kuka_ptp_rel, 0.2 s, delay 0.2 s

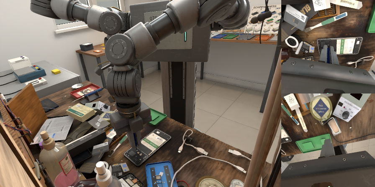R joints 112 18 -111 136 -66 5 50, 367 -140 92, 0 0 -100, -42 -91 0, 0. L joints 105 -9 -126 71 -58 26 -138, 571 -5 43, 0 0 -100, -76 65 1, 8. Torso joints 619. Base. Camera 915 199 425, -80 -38 -47, -37 92 -11

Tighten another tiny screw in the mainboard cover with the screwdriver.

L: PTP_REL {A1 -2.35, A2 0.86, A3 4.83, A4 -1.63, A5 -4.85, A6 -3.28, A7 21.21}
L: GRIP(0.2)
